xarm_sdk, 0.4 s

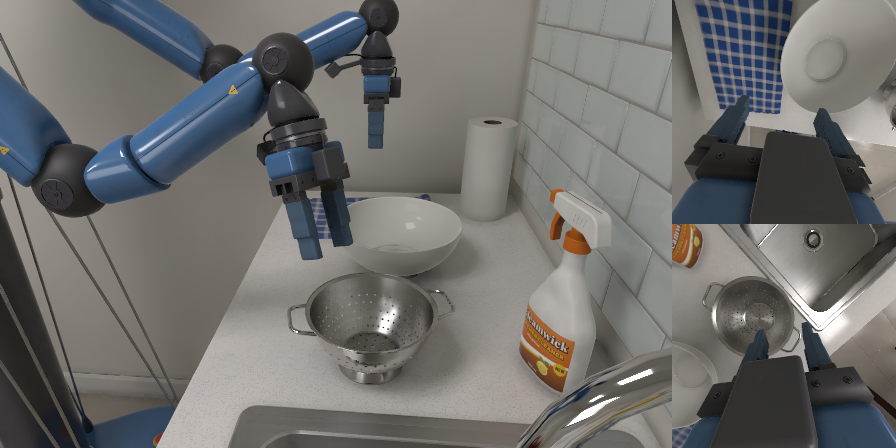R 632 -215 221, 25 -29 -92, -55 -82 11, 50. L 682 216 243, 0 0 -100, 0 -100 0, 94. Camera 705 -733 504, -10 89 -44, 99 11 -2
right.set_servo_cartesian([632.2, -214.9, 221.4, 173.1, -21.4, -31.3])
right.set_gripper_position(449)
left.set_servo_cartesian([682.4, 215.7, 242.6, -180.0, 0.1, 0.0])
left.set_gripper_position(850)

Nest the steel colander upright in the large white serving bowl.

right.set_servo_cartesian([607.2, -213.7, 205.0, 172.7, -29.6, -46.4])
right.set_gripper_position(277)
left.set_servo_cartesian([682.1, 215.7, 242.7, -180.0, 0.0, 0.0])
